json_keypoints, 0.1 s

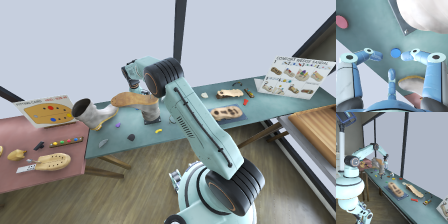R 595 186 69, -4 4 -100, -34 94 5, 44, tips 0 -30 132, 26 15 132, -26 15 132. Base. Camera 37 184 717, 51 -21 -84, -38 -93 0
{"arm": {"points": [599.8, 182.0, 188.6, 605.8, 156.3, 67.3, 584.3, 216.6, 70.4], "thumb": [0.0, -30.1, 132.4], "index": [26.0, 14.8, 132.2], "middle": [-26.1, 14.8, 132.2]}, "base": [0.0, 0.0, 0.000]}

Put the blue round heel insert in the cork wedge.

{"arm": {"points": [596.4, 200.1, 175.6, 603.1, 174.8, 54.1, 580.6, 235.4, 57.5], "thumb": [0.0, -30.4, 132.1], "index": [26.6, 15.2, 132.4], "middle": [-26.6, 15.2, 132.4]}}
